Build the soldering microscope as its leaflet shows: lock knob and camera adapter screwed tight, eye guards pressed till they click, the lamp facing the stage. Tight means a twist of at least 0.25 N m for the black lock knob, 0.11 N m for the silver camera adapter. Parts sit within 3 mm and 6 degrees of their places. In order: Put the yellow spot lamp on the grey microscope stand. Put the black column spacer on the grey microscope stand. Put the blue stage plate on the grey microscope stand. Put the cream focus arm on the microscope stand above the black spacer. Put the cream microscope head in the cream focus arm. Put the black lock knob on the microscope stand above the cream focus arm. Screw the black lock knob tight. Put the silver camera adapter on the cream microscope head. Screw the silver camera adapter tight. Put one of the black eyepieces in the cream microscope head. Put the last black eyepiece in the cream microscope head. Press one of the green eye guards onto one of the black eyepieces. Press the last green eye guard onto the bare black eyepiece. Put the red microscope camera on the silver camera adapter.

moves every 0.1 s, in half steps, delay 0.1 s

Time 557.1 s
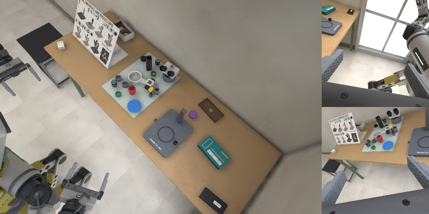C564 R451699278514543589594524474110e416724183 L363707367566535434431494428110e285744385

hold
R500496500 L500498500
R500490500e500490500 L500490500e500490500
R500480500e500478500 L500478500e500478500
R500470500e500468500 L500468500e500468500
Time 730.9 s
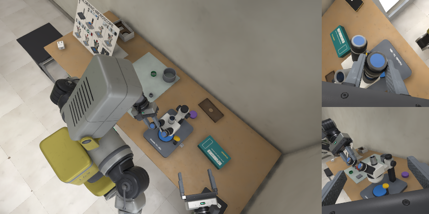C564 R549704278487507599599500513110e491712197 L510727331544580459413550504035e449728397

L509514509
L509514509
L510514511
L507514509
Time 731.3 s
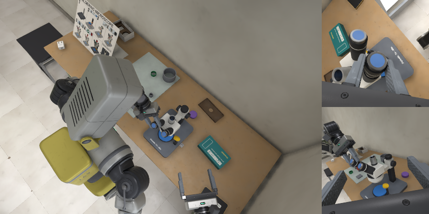C564 R549704278487507599599500513110e491712197 L512730333544580459413549504035e448728398

L507512507
L505508505
hold
hold
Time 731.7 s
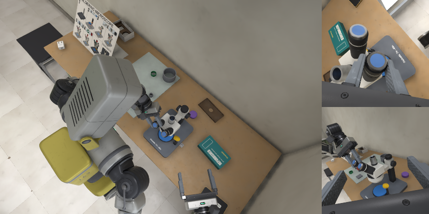C564 R549704278487507599599500513110e491712197 L513732334544580459413550504035e446729398

hold
L502504502500500500519
hold
hold
hold
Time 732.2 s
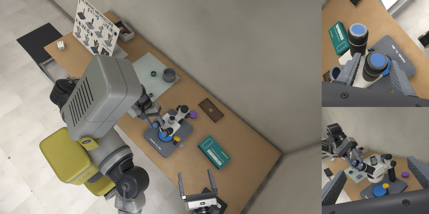C564 R549704278487507599599500513110e491712197 L513733334544580459413550504054e446729398

L500498500
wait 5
L500500498
hold
hold
hold
L490482498
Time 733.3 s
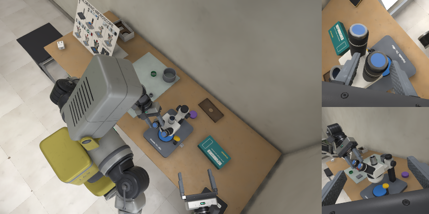C564 R549704278487507599599500513110e491712197 L513732334544580459413550504054e446729398

L481462497500498500500
L481446507498492502500e519482503
L485440522495486505500e519478507
L503452544493476505500e506480515
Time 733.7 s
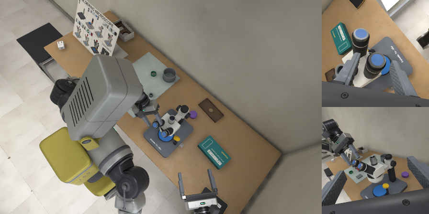C564 R549704278487507599599500513110e491712197 L510723335545580460413549500054e449725399

L522474564491468507500e492486517
L529502573491466507500e476498514
L529526574491466507519e461512510
L525548573489466506500
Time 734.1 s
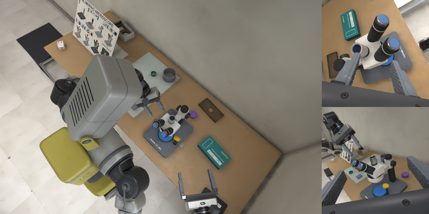C564 R549704278487507599599500513110e491712197 L514720349549580465413543476055e445725402

L523562573488464504500
L519568574488464504500
L517564572488464504500
L515560573488464504500
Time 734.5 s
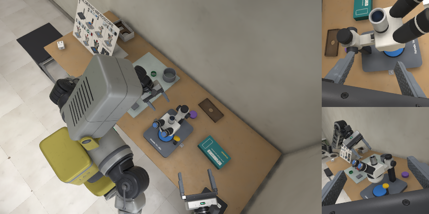C564 R549704278487507599599500513110e491712197 L519733365555579472422537450073e432731402

L513556573488464502500
L509552573488464500500
L507548574488466500500
L505544574490466498500e470518486
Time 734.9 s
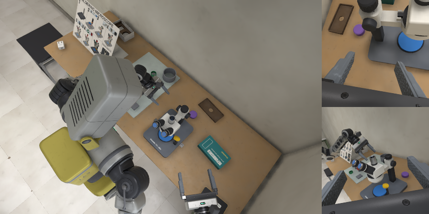C564 R549704278487507599599500513110e491712197 L522745382560577480438529427073e423734401

L503542572490464498500
L499538573488464498500
L497534573487464496500
L493532574489464496500
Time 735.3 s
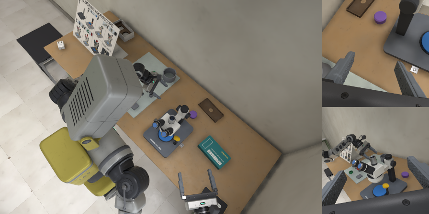C564 R549704278487507599599500513110e491712197 L522754398565575490460522411073e417737398

L491530572489466496500
L489528572491466493500
L487526575491464493500
L483526573491464491500
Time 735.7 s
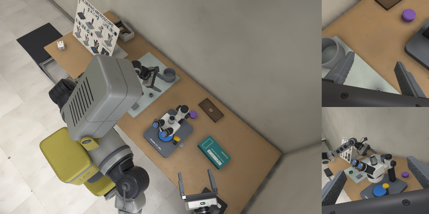C564 R549704278487507599599500513110e491712197 L520760412569572500483517403073e414738396

L481524574491464491500
L477522574493464491500e489512481
L475520575493466491500e491512481
L472518573495466491500
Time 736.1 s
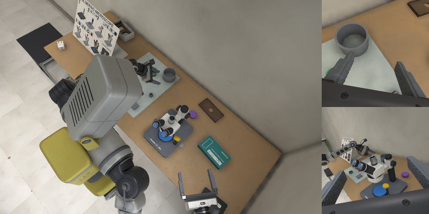C564 R549704278487507599599500513110e491712197 L515766431572568517515509401073e411741392

L470518573494464489500
L468520571494466489500
L472524567497468490500
L482530545497478494500
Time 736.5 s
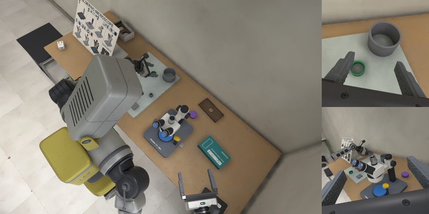C564 R549704278487507599599500513110e491712197 L510770445571564530537502407073e410742390

L495534521500490498500
L501522508
L500508502500500500500
L500500500
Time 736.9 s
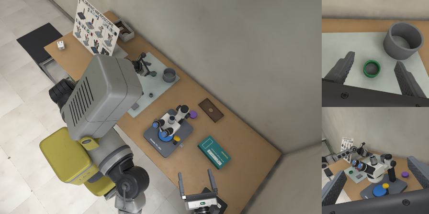C564 R549704278487507599599500513110e491712197 L508776452569562537547500411073e411744389

hold
L502502500
L504516501
L507532503
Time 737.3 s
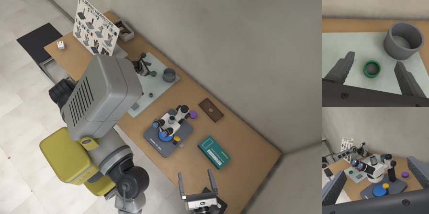C564 R549704278487507599599500513110e491712197 L508777452569562537546500411073e412744389

L510546502500500498500
L510550502
L509544503
L505530503
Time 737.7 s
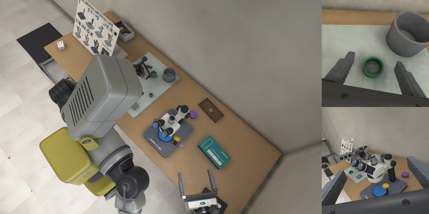C564 R549704278487507599599500513110e491712197 L510787452570561536546500411073e415744388

L502514502
hold
L500500500
L500500500500500500460
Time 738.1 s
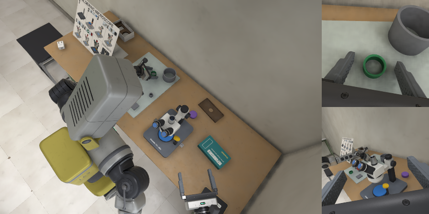C564 R549704278487507599599500513110e491712197 L510789453570561536546500411073e416744388

L500500500500500500460
L500500500500500500460
L500500500500500500490
L500500500500500500490
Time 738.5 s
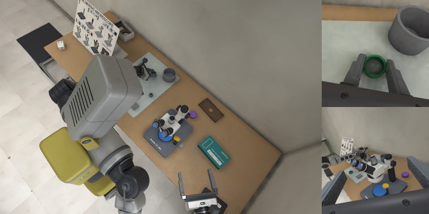C564 R549704278487507599599500513110e491712197 L510789453570561536546500411038e416744388

L500500500500500500490
L500498500
L500488500
L498476500
L498464500
L500458500
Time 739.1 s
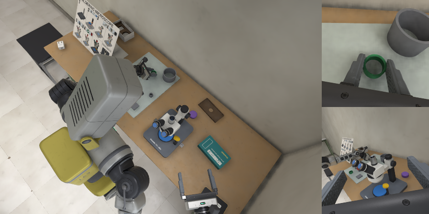C564 R549704278487507599599500513110e491712197 L510786453570561536546500411038e415744388

L500462502
L500472502
L500484500
hold
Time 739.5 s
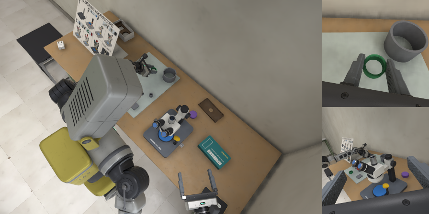C564 R549704278487507599599500513110e491712197 L510778453570561536546500411038e414743389

hold
hold
hold
L506492483500506502500
L511480464503514506500
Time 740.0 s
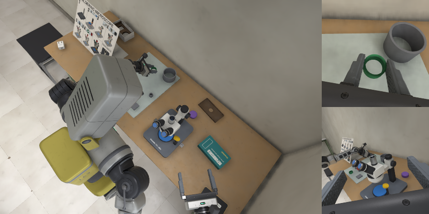C564 R549704278487507599599500513110e491712197 L511777451570562535545500411038e414743390

L516466445505524507500
L520458428503530510500
L520454418506534511500
L520450416508536511500
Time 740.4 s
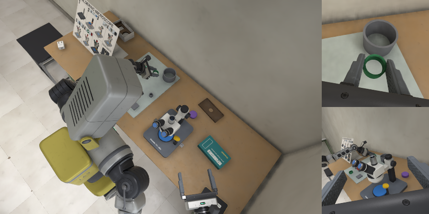C564 R549704278487507599599500513110e491712197 L514769436572566523525507403038e411741392

L520450414507536509500
L518450414507536509500e508490513
L518450414507536509500
L516448415507536509500
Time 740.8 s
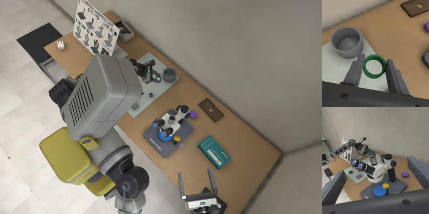C564 R549704278487507599599500513110e491712197 L518758417571570508497514401038e412739395

L514450415509536509500
L512450415511536506500
L509450414511536504500
L507450414511534504500
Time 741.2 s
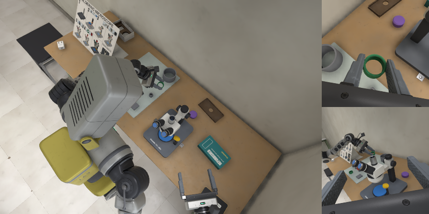C564 R549704278487507599599500513110e491712197 L521746399568573495470521407038e418736399

L508450416511534504500
L508448416511536504500
L505450414510536502500e555486506
L503450415512536502500e559488501
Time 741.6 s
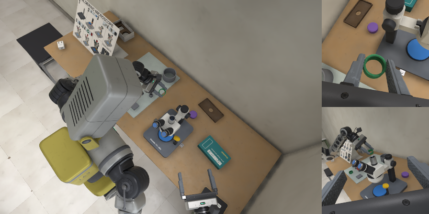C564 R549704278487507599599500513110e491712197 L522735380563576484446528421038e428733401

L502450417512534500500
L500448417512534500500
L499450415512536500500
L497450415512536498500
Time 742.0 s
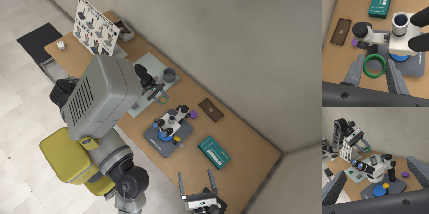C564 R549704278487507599599500513110e491712197 L522724361557578476427535441038e442727401

L497450415512536496500
L496450416512536496500
L494462416512534496500e559458491
L493478414511534494500e549462491
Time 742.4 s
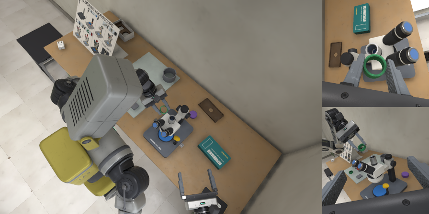C564 R549704278487507599599500513110e491712197 L521714342552580469416541466038e457719399

L491500414509536493500
L490518417509536493500
L490528421509534493500
L491532428507530493500
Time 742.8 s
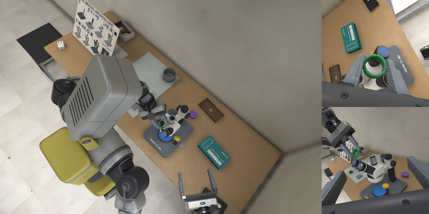C564 R549704278487507599599500513110e491712197 L518717324547580462412548493038e464717394

L499532456505520495500
L506530483504512497500
L506518497
hold
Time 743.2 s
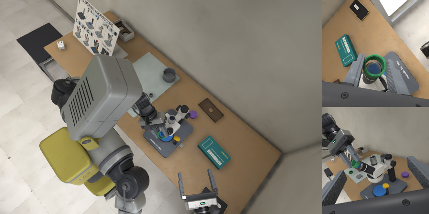C564 R549704278487507599599500513110e491712197 L519723318544580459414550504038e464720392

hold
L503508504
L505516507
L507516509
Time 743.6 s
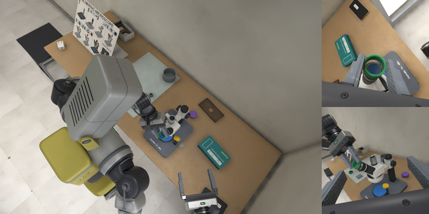C564 R549704278487507599599500513110e491712197 L519724319544580459414550504038e463720392

L507514509
L507514509
L507514509500500500500
L505508505
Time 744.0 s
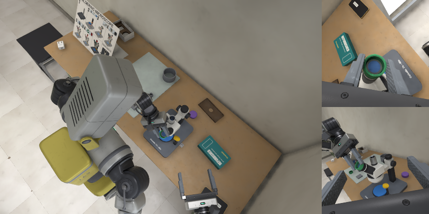C564 R549704278487507599599500513110e491712197 L521727320544579458414550504038e461722393

hold
hold
L505506505502500500519
hold
hold
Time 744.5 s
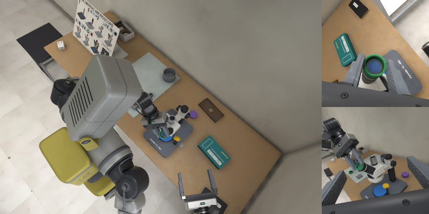C564 R549704278487507599599500513110e491712197 L521728321544580459414550504057e461722393

hold
hold
L500500500
hold
hold
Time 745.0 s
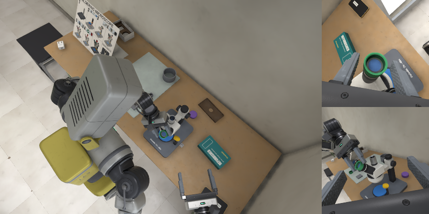C564 R549704278487507599599500513110e491712197 L521728321544580459414550504057e461722393

L490482498
L481464497
L481448509496496501500e509484505
L488444530492490503500e500484514
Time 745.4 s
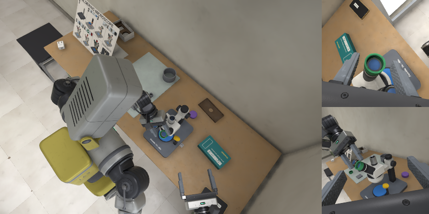C564 R549704278487507599599500513110e491712197 L518721321545579458414550503057e463719394

L507456564489484506500e481490525
L529474589485480506500e464500532
L537496602482476505500e452510531
L535512602482474505517e447518526
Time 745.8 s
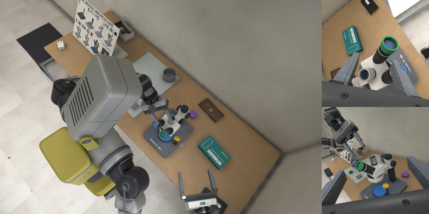C564 R549704278487507599599500513110e491712197 L523714339548576457413546484057e456719400

L531530597482474505500
L526548593484472502500
L521560590484472502500
L515564589484470502500
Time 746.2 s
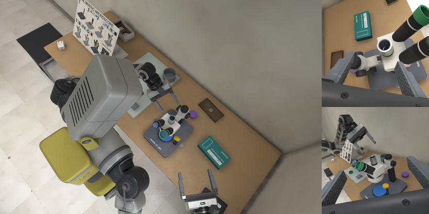C564 R549704278487507599599500513110e491712197 L528722357554573457416541464074e446723403

L509564588484468500500
L503564587486466500500
L496560583486466500500
L489556578486466500500
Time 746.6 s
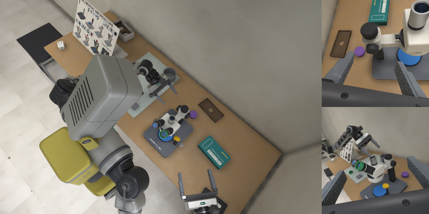C564 R549704278487507599599500513110e491712197 L530738379564568464430533437074e429731403

L482552571488464500500e443524486
L476550566488464498500e443524482
L467546562488464498500
L460542557490464499500
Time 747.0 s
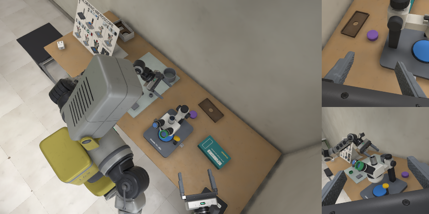C564 R549704278487507599599500513110e491712197 L525749394573564476450526417074e416735400

L453538550490464499500
L446536544490464499500
L439534539490464501500
L432530534490464501500
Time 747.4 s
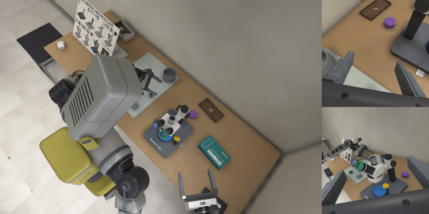C564 R549704278487507599599500513110e491712197 L513757404577563492475519405074e401736395

L425528527490464501500
L418528522492464501500e423498455
L410528518492464503500e421494447
L403526512490464503500
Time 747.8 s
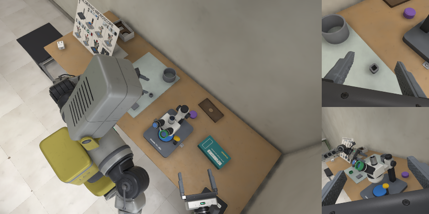C564 R549704278487507599599500513110e491712197 L494763409576564509502512401074e383735386

L398524507490464503500
L395524502490464503500
L392522496490466503500
L390520492491468505500
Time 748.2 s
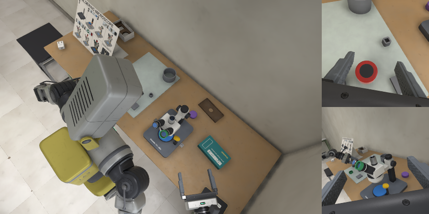C564 R549704278487507599599500513110e491712197 L471768410571567524528505404074e365730370

L393524490491470505500
L405528490491474505500
L441532495494482503500
L474534500498492500500
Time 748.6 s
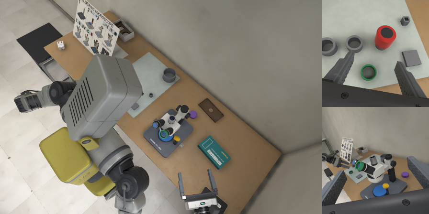C564 R549704278487507599599500513110e491712197 L453772408563570532544500410074e357724356

L492524501
hold
L500502498
hold
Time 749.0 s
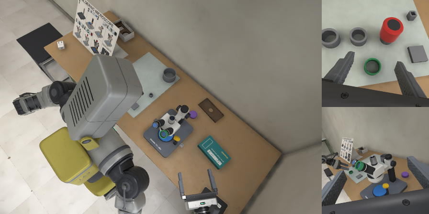C564 R549704278487507599599500513110e491712197 L451776408563570533546500411074e356724352

L500504500
L504516501498498500500
L507532503
L509546503
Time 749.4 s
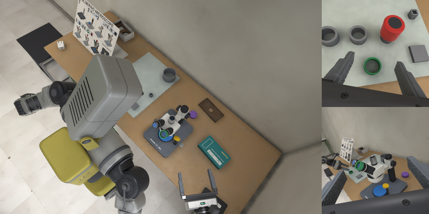C564 R549704278487507599599500513110e491712197 L452780408563571533547499412074e358726352

L509552503
L507542503
L504530501
L502516500
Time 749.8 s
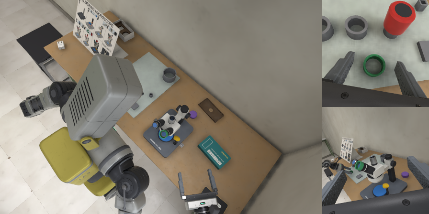C564 R549704278487507599599500513110e491712197 L453789409563571533547499412074e361730352

hold
hold
L500500500500500502460
L500500500500500500460
L500498500500500500460
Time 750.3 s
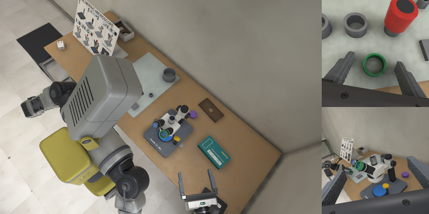C564 R549704278487507599599500513110e491712197 L453790409562571533547500412053e362730352

L500500500500500500462
L500498500500500500500
L500488500e493492507
L500476500
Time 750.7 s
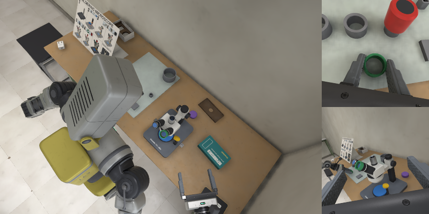C564 R549704278487507599599500513110e491712197 L453789409562571533547500412038e361730353

L500464500
L500458500
L500462500
L500472502
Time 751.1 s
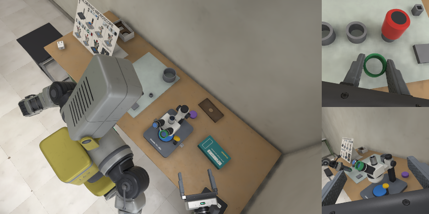C564 R549704278487507599599500513110e491712197 L453781409562571533547500412038e359727353

L500486500
hold
L500500500
hold
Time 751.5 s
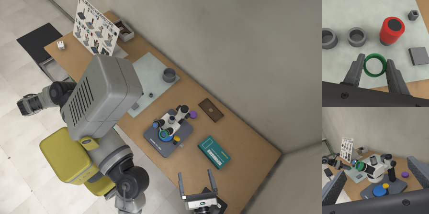C564 R549704278487507599599500513110e491712197 L453779409562571533547500412038e359727353

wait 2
L515486504500504502500
L533472507500508502500
L556458510501512504500
L573446513503516506500
